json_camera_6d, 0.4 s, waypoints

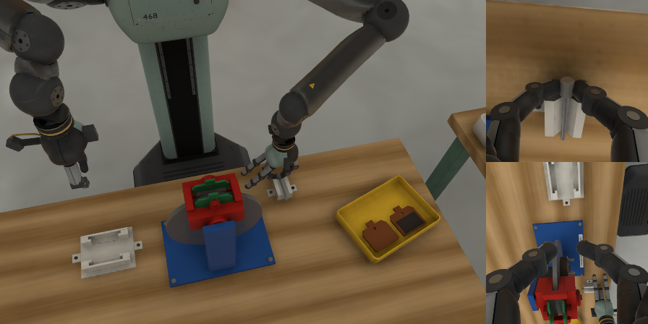R -321 23 853, 0 57 82, -22 -80 56, 18, tips 0 -19 145, 23 101 131, 0 17 147, -23 103 129. L 106 38 1258, -1 58 81, 97 -18 14, 8, tips 0 14 145, 23 -100 131, 0 -12 146, -23 -99 132. Base. Camera 1078, 1 -57 -82
{"right": {"position": [-0.321, 0.023, 0.853], "rotation": [-0.975, 0.182, -0.130, -0.224, -0.800, 0.557], "gripper": 0.018, "thumb": [0.000, -0.019, 0.145], "index": [0.023, 0.101, 0.131], "middle": [0.000, 0.017, 0.147], "ring": [-0.023, 0.103, 0.129]}, "left": {"position": [0.106, 0.038, 1.258], "rotation": [-0.226, -0.793, 0.566, 0.974, -0.177, 0.141], "gripper": 0.008, "thumb": [0.000, 0.014, 0.145], "index": [0.023, -0.100, 0.131], "middle": [0.000, -0.012, 0.146], "ring": [-0.023, -0.099, 0.132]}, "base": [0.000, 0.000, 0.000]}

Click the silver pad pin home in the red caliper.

{"right": {"position": [-0.321, 0.023, 0.853], "rotation": [-0.975, 0.182, -0.130, -0.224, -0.800, 0.557], "gripper": 0.018, "thumb": [0.000, -0.019, 0.145], "index": [0.023, 0.103, 0.129], "middle": [0.000, 0.017, 0.147], "ring": [-0.023, 0.103, 0.129]}, "left": {"position": [0.105, 0.024, 1.238], "rotation": [-0.226, -0.793, 0.566, 0.974, -0.177, 0.141], "gripper": 0.000, "thumb": [0.000, -0.013, 0.129], "index": [0.023, -0.090, 0.139], "middle": [0.000, 0.026, 0.120], "ring": [-0.023, -0.088, 0.141]}, "base": [0.000, 0.000, 0.000]}
